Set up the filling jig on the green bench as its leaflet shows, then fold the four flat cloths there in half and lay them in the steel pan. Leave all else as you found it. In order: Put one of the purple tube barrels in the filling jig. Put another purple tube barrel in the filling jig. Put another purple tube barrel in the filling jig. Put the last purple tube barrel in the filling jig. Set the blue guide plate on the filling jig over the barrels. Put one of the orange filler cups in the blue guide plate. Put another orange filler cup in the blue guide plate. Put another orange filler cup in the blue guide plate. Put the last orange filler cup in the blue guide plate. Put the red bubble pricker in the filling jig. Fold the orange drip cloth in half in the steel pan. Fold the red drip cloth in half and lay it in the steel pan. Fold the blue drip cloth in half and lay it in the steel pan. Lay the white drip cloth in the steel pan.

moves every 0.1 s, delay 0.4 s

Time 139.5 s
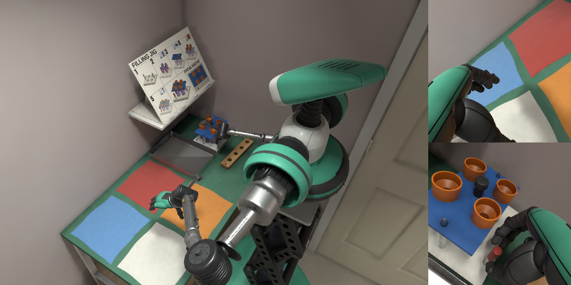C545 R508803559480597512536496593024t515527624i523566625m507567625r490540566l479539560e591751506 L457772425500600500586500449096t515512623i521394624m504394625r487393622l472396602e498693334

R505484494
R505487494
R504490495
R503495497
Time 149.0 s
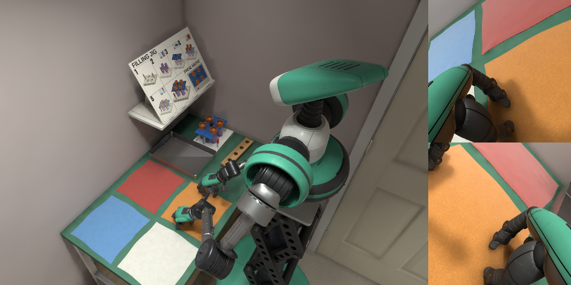C545 R496819479498600496403499523032t515519625i524556625m506576626r490540566l479539560e598751506 L470819440499600504594502467026t515474625i524444625m506422626r490460566l479461560e502731356

Rt501509499i499496498m500497499 Lt500495499i499504498m500504499
Rt502520496i498492497m500491498r500500497l500500498 Lt501483496i497508497m500509498r500500497l500500498
Rt503531491i496488494m500486496l501500497 Lt503473491i496510495m500514496
Rt503531490i497490495m500487496r500500497 Lt503474491i497511495m499514496r500500497l501500497
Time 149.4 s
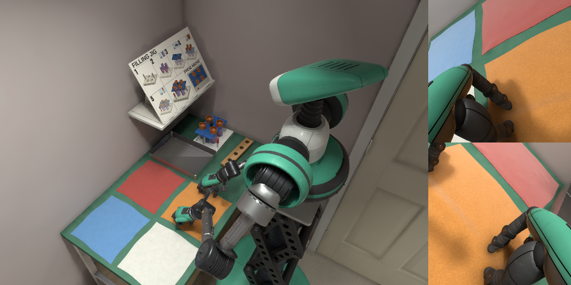C545 R496819479498600496403499523029t515519625i524551626m506575625r490540566l479539560e598751506 L470819441499600504594502467024t515475624i524449626m506423625r490460566l479461560e502731356

Rt499494502i502505502m500503502r500500499l501500500 Lt503481492i497512494m499510497r500500497l501499497
Rt501497503m500503504r500500503l500500503 Lt503483493m500506499r500500497
Rt501499503m500501504 Lt501513505i500497501m501493504r500500499l500500499
Rt501502501 Lt502509506i501497501m501497504r500500504l500501504
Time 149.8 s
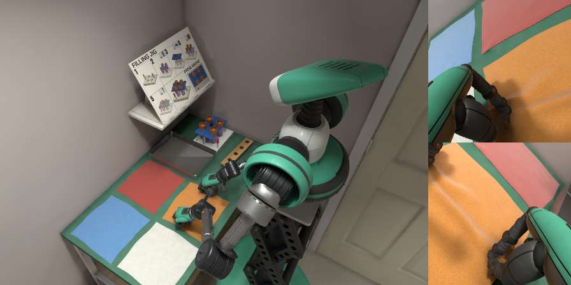C545 R496819479498600496403499523004t515534622i521542622m506564622r490540563l479539557e598751506 L470819440500600504594502467003t515461621i521454624m506433623r490460564l479461558e502731356

Rt500504500m500496500 Lt503506505m500499503
R500500500t500506500m500494500 Lt502499502
Lt501496501m500503501
Rt500505500m500494500 Lt502495500m500504500
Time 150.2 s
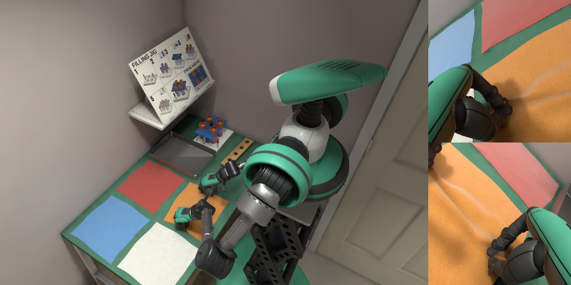C545 R495819479498600496403498523007t515534624i523546624m506565625r490540566l479539560e598751506 L470819440500600504594501467000t513459621i523455624m506437623r490460561l479460556e502731356

Rt500506500m500493499 Lt502494500m500504500
Rt500507500i500502501m500493499 Lt502492499i500498501m500505500
R500501500t500508499m500493499 Lm500505500
Rt500509499m500498499 Lt502493499m500505500
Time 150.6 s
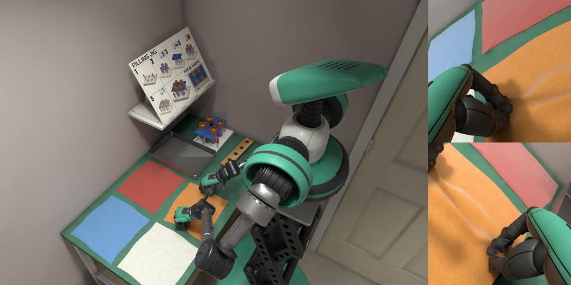C545 R495819479498600496403498523002t515537625i524547625m506561626r490540566l479539560e598751506 L470819440500600504594502467001t513462625i524453624m506438625r490460566l479461559e502731356

Rt501515495i498494498m499491496r500500499l500500499 Lt501495499i499501499m500501499
Rt503526489i496487495m499484493r500500497l500500497 Lt502486495i497507497m500506497r500500499l500500499
Rt504535483i495483492m499480490l501500497 Lt503475489i496512495m499511494r500500497l500500497
Rt504533485i495485493r500500497 Lt505468484i495515493m499516492
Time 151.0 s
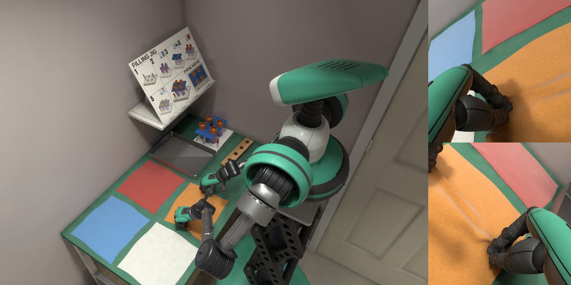C545 R495818479498600496403498523000t515540626i524549625m507558627r490540566l479539560e598751506 L469819440499600504594502467000t514457625i524450626m506442626r490460566l479461559e502731356

Rr500500497l501501497 Lt505469485m499516493r500500497
Rt506531485m503484492 Lr500500497l501499498
Rr500500497 Ll501499498
Rr500500497l500500498 Lr500500497l501499498
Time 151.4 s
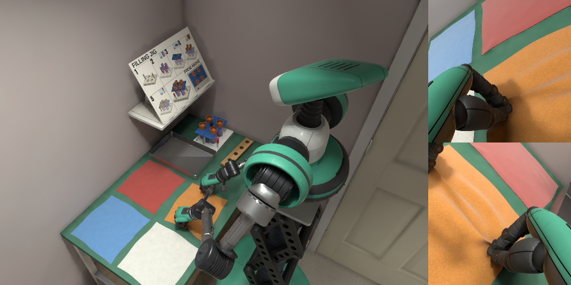C545 R495818479497600496403498523000t513544625i523546624m503556626r490540563l479539557e598751506 L470819440500600504594502467000t513455624i524453624m506442625r490460564l479461558e502731356

Rm501483491l500500498 Lr500500497l500500498
Ri495488494r500501497l500500498 Ll500500498
Rl500501498 Lr499499498l500500498
Ll500499498
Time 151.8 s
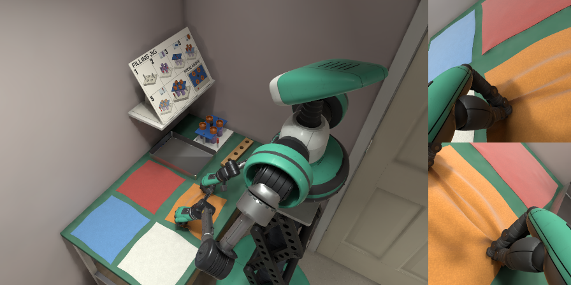C545 R495819480498600497403499523000t514546624i524545624m504556626r490540560l479540555e598751506 L470819440500600504594502467000t513454624i523455624m507443625r491460561l479460555e502731356

Rm497482491r499501499 Lr499499498
R500499499t503530485l500501499 L500499500r500499499
R500496499r499501499 L500496500r500499499l500499499
R500492499t503530485r500502499 L500492499r500498499
R500489500 L500489499
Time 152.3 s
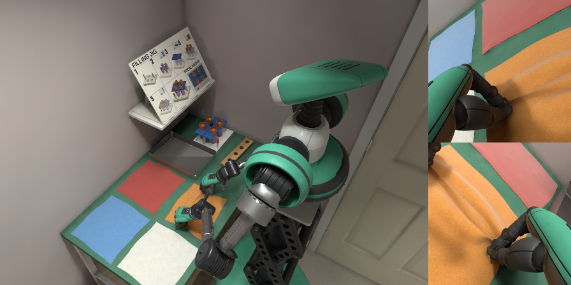C545 R495819480498600497403499523000t516547625i524548625m508556626r491541557l479541552e598751506 L470819440499600504594502467000t513454624i523455624m507443625r490459558l479460552e502731356

R500488500 L501488500
R500488500 L500488501
R500488501 L499488500
R500489501 L500489500
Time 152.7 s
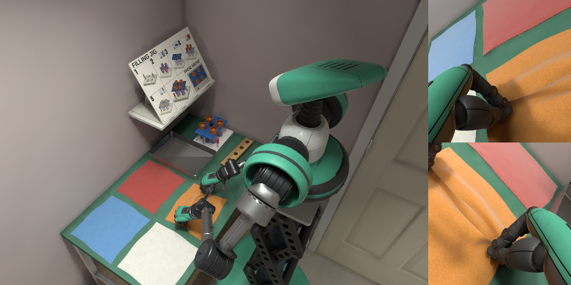C545 R495817479498600496403499523000t515547624i523547625m507557627r490542556l478542551e598751507 L470817440500600504594502467000t513454624i523455624m507443625r490458556l478458551e502730355

R499491500 L500492500
R500494500 L500494500
R500496500
R500499500 L500499500
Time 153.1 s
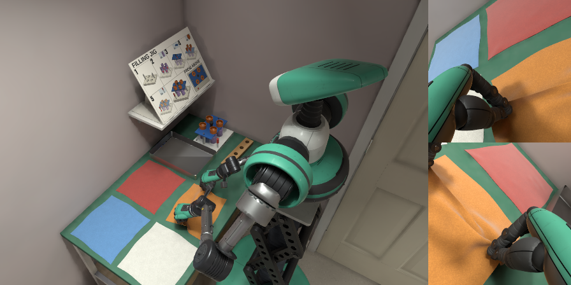C545 R496812479498600496403499523000t515547624i523547625m507557627r490543556l478542551e599751508 L470812440500600504594502467000t514454624i523455624m507443625r490457556l478458551e501728353

hold
hold
hold
hold
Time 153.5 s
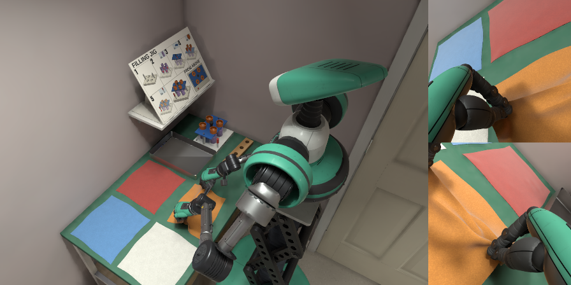C545 R495809479498600496403499523000t515547624i523547625m507557627r490543556l478542551e599751508 L470809440500600504594502467000t514454624i523455624m507442625r490457556l478458551e501727352

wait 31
R500499500 L500499500
R500497500 L500497500
R500495500 L500495500
R500492500 L500492500
R500488500 L500488500
R500484500 L500484500
R500482501 L500481500
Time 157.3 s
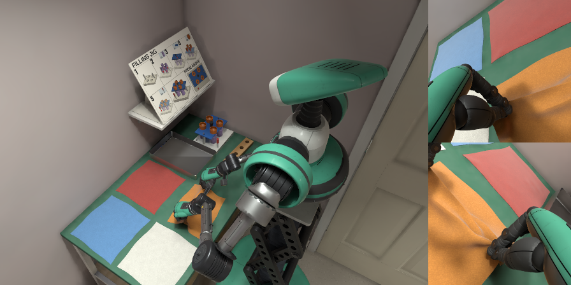C545 R495808479498600496403499523000t515547624i523547625m507557627r490543556l478542551e599751508 L470809440500600504594502467000t514453624i523455624m507442626r490457556l478458551e501727352

R500479500 L500479500
R500477500 L500477500
R500477500 L500476500
R500477500 L499476500e494488496
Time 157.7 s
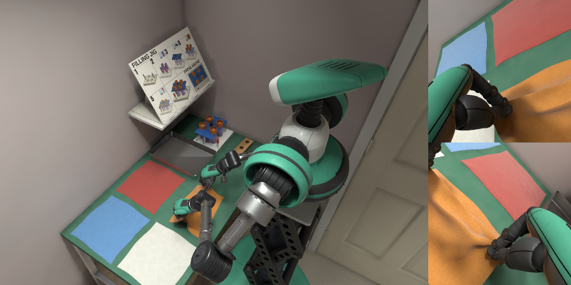C545 R495802479498600496403499523000t515547624i523547625m507557627r490543556l478542551e599750509 L470803440500600504594502467000t514453624i523455624m507442626r490457556l478458551e500725351

R499478499501501500500 L497478500500501500500e493488496
R497480499501503500500e492500501 L494480501500502501500e495490497
R494484498500505500500 L488484502500504502500
R492486497499506501500 L484486504501506502500
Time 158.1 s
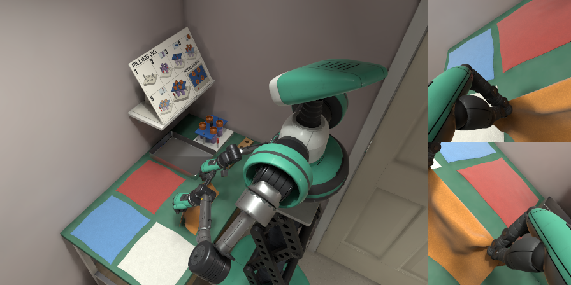C545 R495793479498600496403499523000t515547624i523547625m507557627r490543556l478542551e599750510 L470793440500600504594502467000t514453624i523455624m507442626r490457556l478458551e499721348

R491488496500507501500 L481489505501507502500
R490489495500507501500 L480489505501507502500
R489490495500507501500 L479490505502507502500
R489491496500508501500 L479491505502508503500
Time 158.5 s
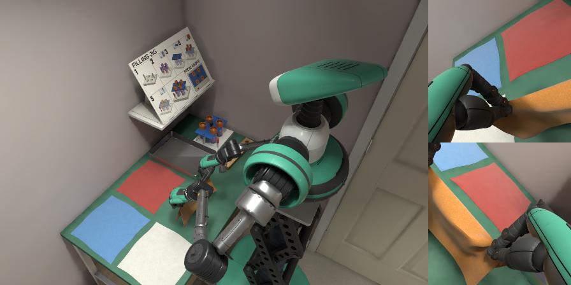C545 R494785479497600497404498528000t515547624i523547625m507557627r490543556l478542551e596750510 L466785441498600504593504463000t514453624i523455624m507442626r490457556l478458551e496716347

R489494496500508501500 L478494505501508503500
R488496495500508502500 L478496506501507503500
R487498496500508502500 L478497507502507502500
R486499496500507501500 L478499507502507502500
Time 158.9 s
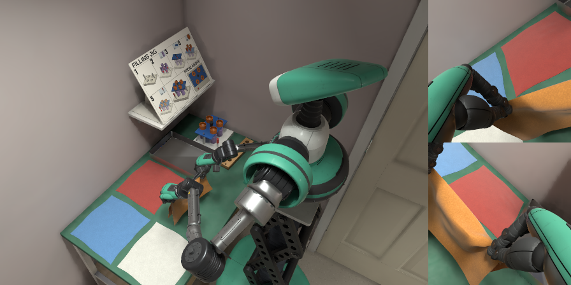C545 R489780477495600497408496538000t515547624i523547625m507557627r490543556l478542551e591751505 L457780443495600506588507453000t514453624i523455624m507442626r490457556l478458551e494713346

R487500496500507501500 L479500507502506502500
R489500496500506501500i495486493 L482500506502506502500
R491500497500505501500 L485499505501505502500
R493499498500504501500 L488499504501504502500
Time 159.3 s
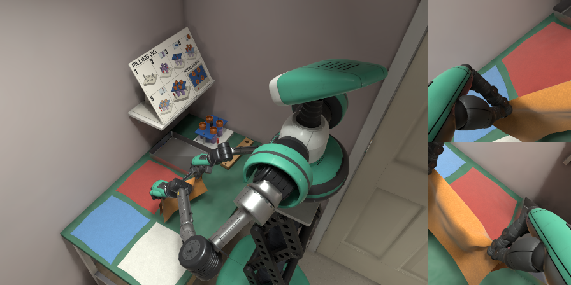C545 R484779475492600497413494549000t515547624i523547625m507557627r490543556l478542551e586752500 L447779446492599509582511443000t514453624i523455624m507442626r490457556l478458551e492712347

R495499499500503501500i494488494 L492499503
R497500499500502501500 L495500502501502501500
R498500500
hold
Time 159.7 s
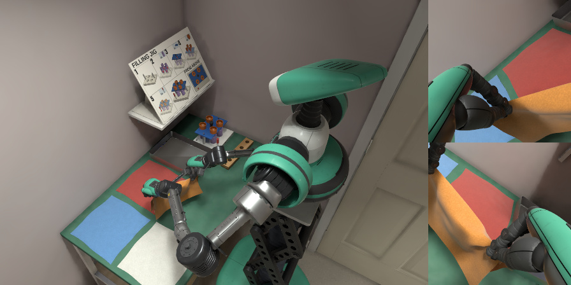C545 R479779473491600498418493557000t515547624i525546624m508557627r490543556l478542551e581751495 L439779448491599511576514437000t514453624i523455624m507442626r490457556l478458551e491712350

hold
hold
hold
hold
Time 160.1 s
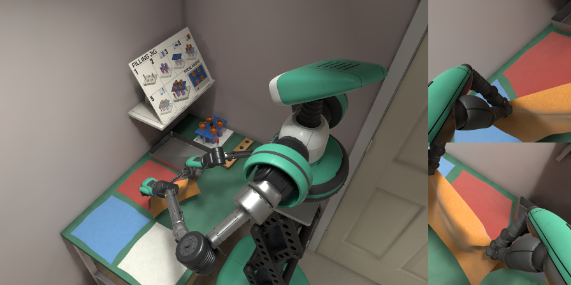C545 R477779473489599498419493559000t516547624i525545624m508557627r490543556l478542551e579751494 L437779449490599513575516435000t514453624i523455624m507442626r490457556l478458551e490712351

hold
hold
hold
hold
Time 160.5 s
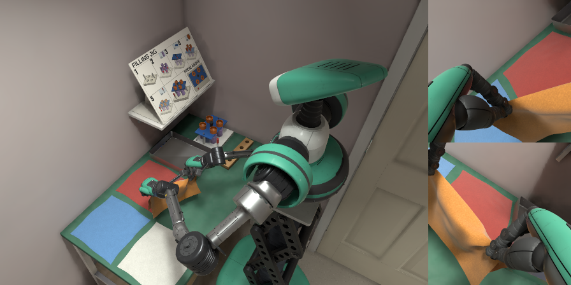C545 R477779473489599498419493559000t516547624i525545624m508557627r490543556l478542551e579751494 L437779449490599513575516435000t514453624i523455624m507442626r490457556l478458551e490712351

hold
hold
hold
hold
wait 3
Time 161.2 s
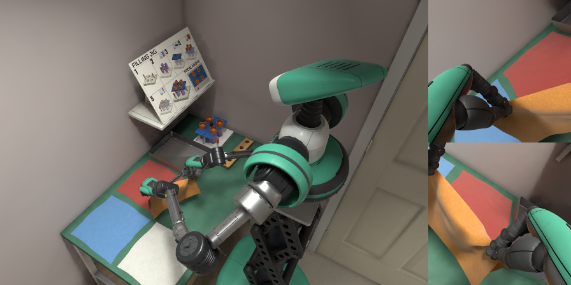C545 R477779473489599498419493559000t516547624i525545624m508557627r490543556l478542551e579751494 L437779449490599513575516435000t514453624i523455624m507442626r490457556l478458551e490712351

hold
hold
hold
hold
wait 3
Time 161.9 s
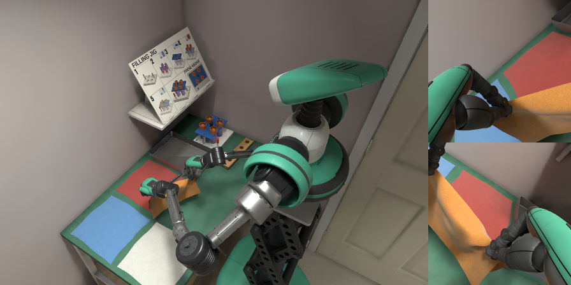C545 R477779473489599498419493559000t516547624i525545624m508557627r490543556l478542551e579751494 L437779449490599513575516435000t514453624i523455624m507442626r490457556l478458551e490712351

hold
hold
hold
hold
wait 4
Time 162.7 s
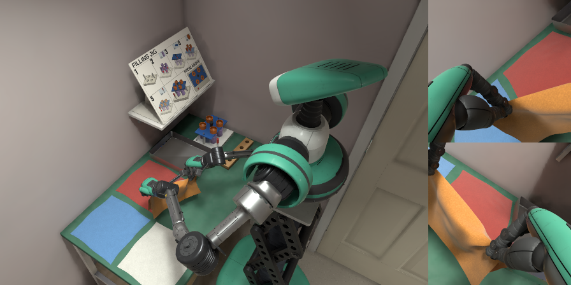C545 R477779473489599498419493559000t516547624i525545624m508557627r490543556l478542551e579751494 L437779449490599513575516435000t514453624i523455624m507442626r490457556l478458551e490712351

hold
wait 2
B500501496
B500503484
B499506468
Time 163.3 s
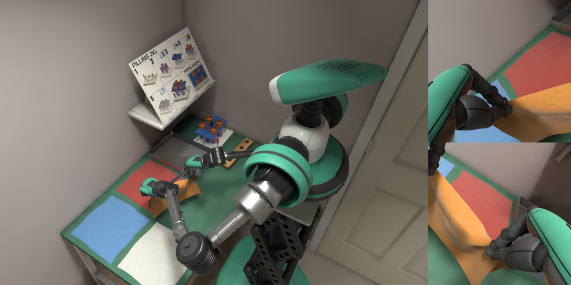C545 R477779473489599498419493559000t516547624i525545624m508557627r490543556l478542551e579751494 L437779449490599513575516435000t514453624i523455624m507442626r490457556l478458551e490712351

B499508453
L499500499 B499510442
R500500499 B499512435
B499513433
B499512437
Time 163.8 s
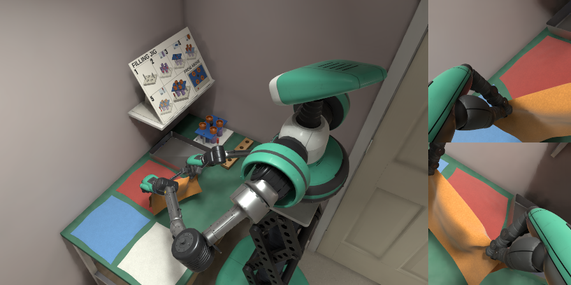C545 R479779477489599498422493563000t516547624i525545624m508557627r490543556l478542551e582751492 L438779455490599513571516432000t514453624i523455624m507442626r490457556l478458551e485712354

B499510445
B500508457
B500505472
hold
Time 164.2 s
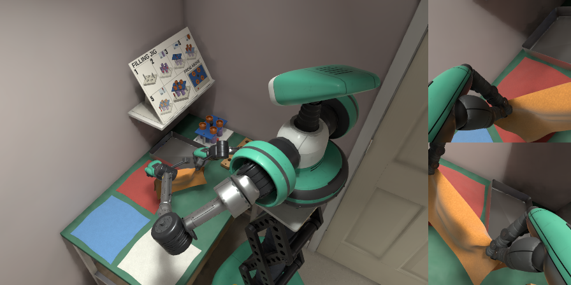C545 R486779489489599500435493576000t516547624i525545624m508557627r490543556l478542551e590751485 L441779475493599515557516420000t514453624i523455624m507442626r490457556l478458551e469712368

hold
B500500500
hold
hold
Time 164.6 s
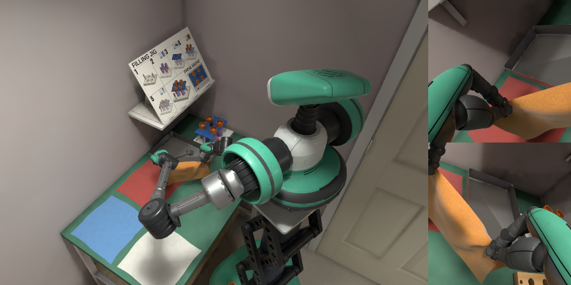C545 R492779497489599502446493584000t516547624i525545624m508557627r490543556l478542551e594751480 L445779490495599515546516413000t513453624i523455624m507442626r490457556l478458551e459712379

Re499503500 Le499502499
R500499500 L500499500
Re498508501 Le498505499
Re497510502 Le498506498
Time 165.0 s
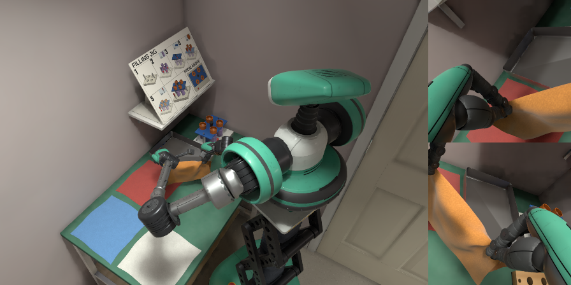C545 R492779498489599502446493584000t516547624i525545624m508557627r490543556l478542551e595751480 L446779490495599515546516412000t513453624i523455624m507442626r490457556l478458551e459712379

Re496513502 Le497508498
Re495513501 Le497507498
Re495515501 Le497509498
R500498501e494516502 L500498500e497510498
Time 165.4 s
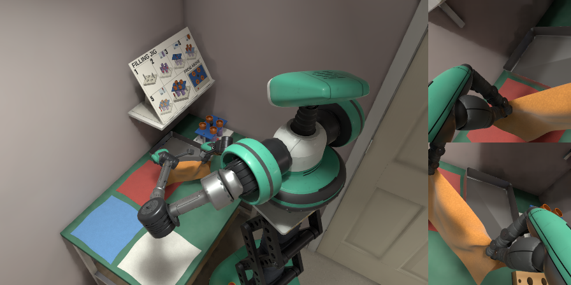C545 R492778498489599502446492584000t516547624i525545624m508557627r490543556l478542551e594752480 L446779490495599516546516413000t513453624i523455624m507442626r490457556l478458551e459713379

Re493517503 Le496511498
Re492518503 Le496511498
Re491519503 Le496512498
Re490519503 Le496513498
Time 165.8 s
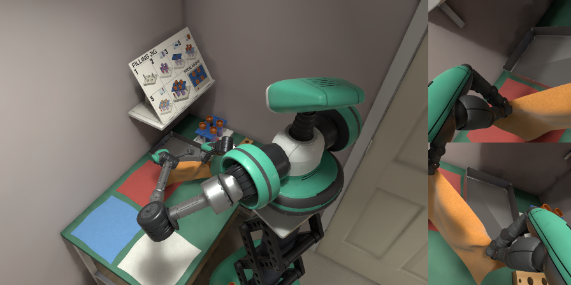C545 R492779498489599502446493584000t516547624i525545624m508557627r490543556l478542551e592758480 L446779490495599515546516413000t513453624i523455624m507442626r490457556l478458551e458716378

Re490519503 Le496513498
Re489518503 Le496513499
Re489518503 Le497513499
Re488518503 Le497513499
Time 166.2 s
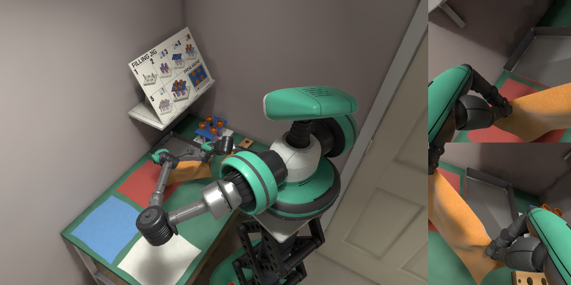C545 R492779498489599502447493584000t516547624i525545624m508557627r490543556l478542551e589766482 L446779490495599516546516413000t513453624i523455624m507442626r490457556l478458551e456721377

Re488518503 Le496513499
Re487517503 Le496513500
Re487517504 L499499500e497513500
Re487517504 Le497514500
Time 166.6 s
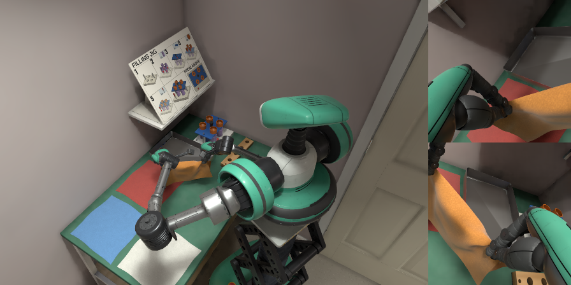C545 R492778498489599502446493584000t516547624i525545624m508557627r490543556l478542551e585775483 L446779490495599516546516413000t513453624i523455624m507442626r490457556l478458551e455727376

Re486516504 L500500500e497514501
Re486516504 Le497514501
R500500500e485515504 Le496514501
Re487513504 L500500500e497513501
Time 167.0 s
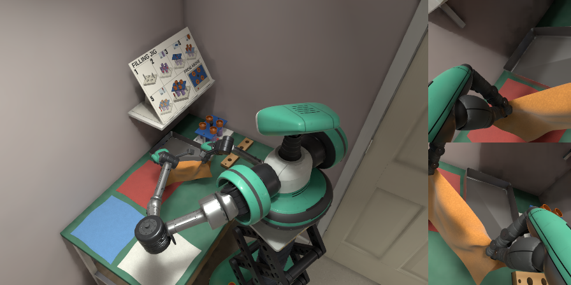C545 R492778498489599502447493584000t516547624i525545624m508557627r490543556l478542551e579782484 L446779490495599516546516413000t513453624i523455624m507442626r490457556l478458551e453733376

Re489510503 Le497510501
R500500500e492508502 Le498508501
Re494507499 L501501500e498507501
Re494507494 Le499505501
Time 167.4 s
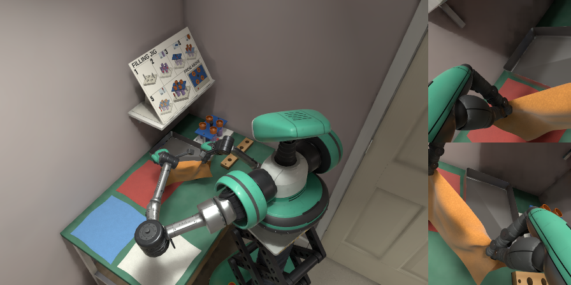C545 R492778498489599502447493584000t516547624i525545624m508557627r490543556l478542551e573789486 L446779490495599516546516413000t513453624i523455624m507442626r490457556l478458551e452739376

R500501500 L500501500
Re499503495
hold
hold
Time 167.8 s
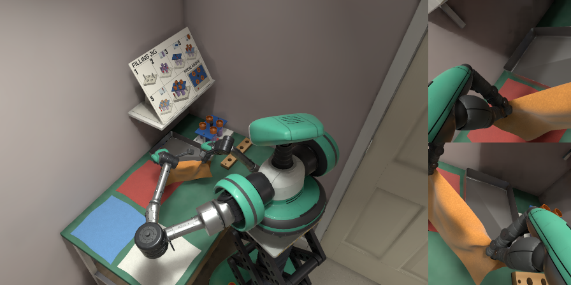C545 R492778498489599502447493584000t516547624i525545624m508557627r490543556l478542551e569793486 L446779490495599516546516413000t513453624i523455624m507442626r490457556l478458551e451743376

hold
hold
hold
hold
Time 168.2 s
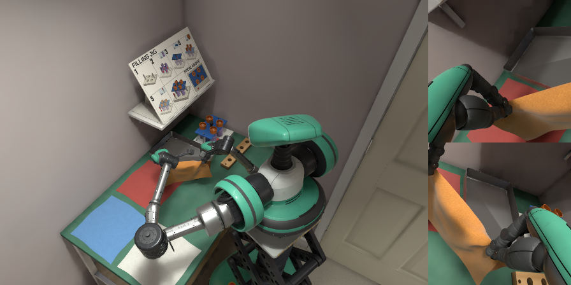C545 R492778498489599502447493584000t516547624i525545624m508557627r490543556l478542551e568794484 L446779490495599516546516413000t513453624i523455624m507442626r490457556l478458551e451744377

hold
hold
hold
hold
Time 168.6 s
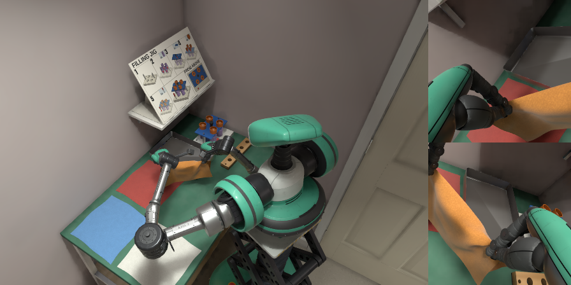C545 R492779498489599502447493584000t516547624i525545624m508557627r490543556l478542551e568794484 L446779490495599516546516413000t513453624i523455624m507442626r490457556l478458551e451744377

hold
hold
hold
hold
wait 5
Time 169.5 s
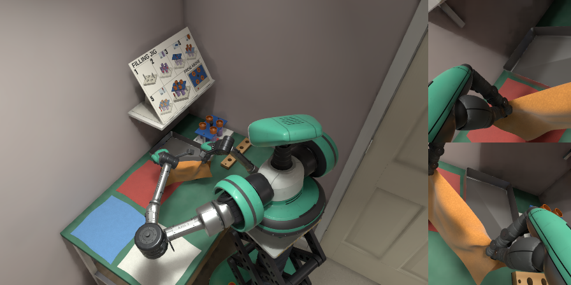C545 R492779498489599502447493584000t516547624i525545624m508557627r490543556l478542551e568794484 L446779490495599516546516413000t513453624i523455624m507442626r490457556l478458551e451744377

hold
hold
hold
hold
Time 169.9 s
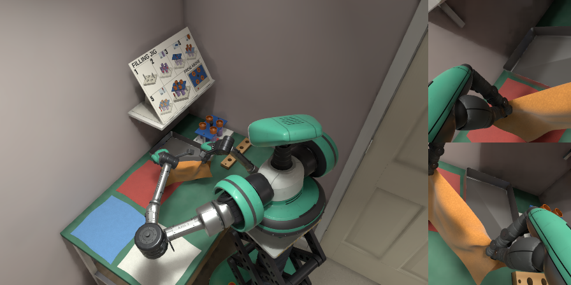C545 R492779498489599502447493584000t516547624i525545624m508557627r490543556l478542551e568794484 L446779490495599516546516413000t513453624i523455624m507442626r490457556l478458551e451744377

hold
hold
hold
hold
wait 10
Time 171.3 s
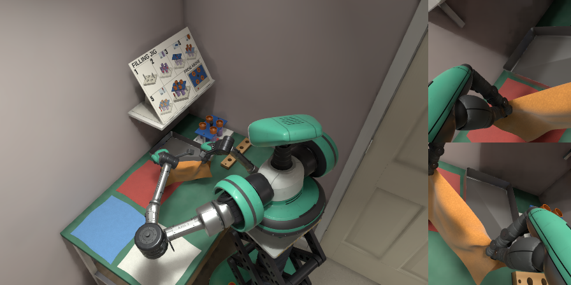C545 R492779498489599502447493584000t516547624i525545624m508557627r490543556l478542551e568795484 L446779490495599516546516413000t513453624i523455624m507442626r490457556l478458551e451744377

hold
hold
hold
hold
hold
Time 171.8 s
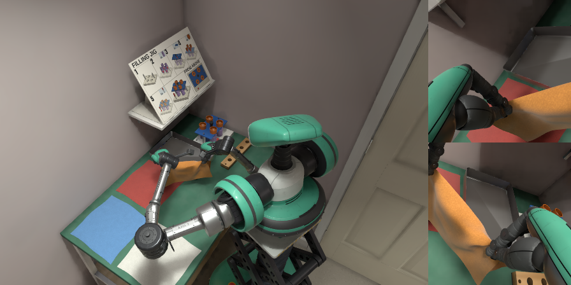C545 R492779498489599502447493584000t516547624i525545624m508557627r490543556l478542551e568795484 L446779490495599516546516413000t513453624i523455624m507442626r490457556l478458551e451744377

hold
hold
hold
hold
